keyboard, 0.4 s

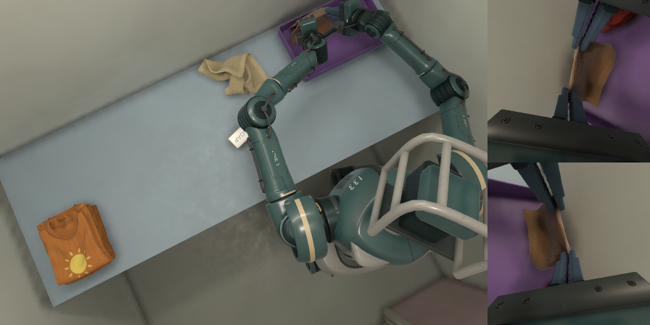R 299 1137 673, -53 63 56, -28 -76 59, 4. L 214 1138 630, -5 62 78, 29 76 -59, 5. Base. Camera 2061, 0 99 13, 100 0 0

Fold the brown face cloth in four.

R> d13 f25 s29 k5 l2 L> d13 f25 s29 k5 l2 x1
